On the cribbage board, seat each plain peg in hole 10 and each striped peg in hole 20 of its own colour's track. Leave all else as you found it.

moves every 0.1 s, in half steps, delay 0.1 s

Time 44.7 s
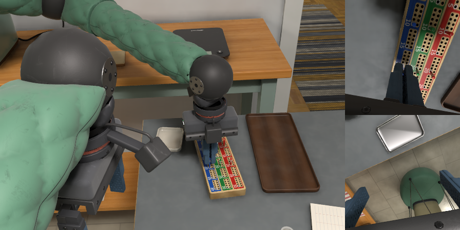C535 R474598335500600500482500402110e436559216 L515647417500600500599500513003e419573498

L499506499
L499510499
L499510499
L499506499
hold
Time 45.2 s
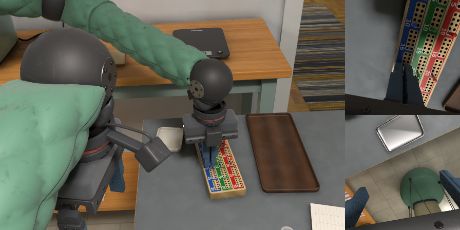C535 R474598335500600500482500402110e436559216 L515649417500600500599500513003e419574497

hold
L497504500500500500511
hold
hold
hold
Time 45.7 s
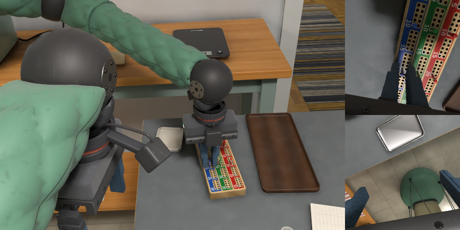C535 R475598335500600500482500402110e437559216 L515650417500600500599500513014e419574497

L497482497
L497460497
L497438497e511482500
L499424499e513476501
L499416499
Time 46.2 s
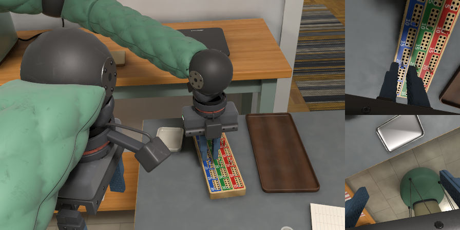C535 R474598335500600500482500402110e436559216 L515642417500600500599500513014e419571498

L499418499
L497428497500500500540
L499440499500500500540
L497464500500500500540
L497482500500500500540
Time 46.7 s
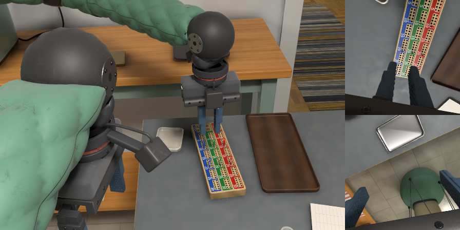C535 R474598335500600500482500402110e436559216 L515625417500600500599500513031e419565501

L497492497500500500538
L497496497
hold
hold
hold
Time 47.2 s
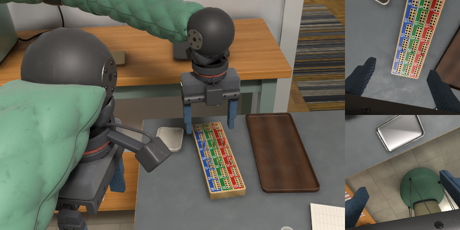C535 R474598335500600500482500402110e436559216 L515624417500600500599500512080e419565501

hold
hold
hold
hold
hold
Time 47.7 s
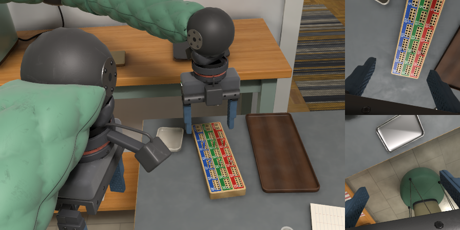C535 R474598335500600500482500402110e436559216 L515624417500600500599500512080e419565501

done
